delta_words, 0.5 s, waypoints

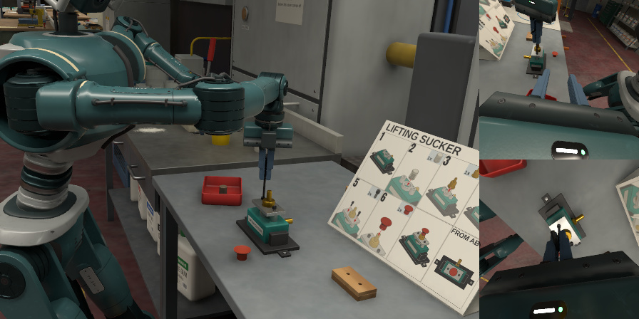R 79 399 1123, 0 100 1, 100 0 1, 4. L -61 346 1308, 22 35 -91, -97 0 -23, 36. Base. Camera 547, 1 31 95, 100 -5 0

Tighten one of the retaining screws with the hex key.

R left 1 near 1 ccw 69 tipright 1 close 4 L right 0
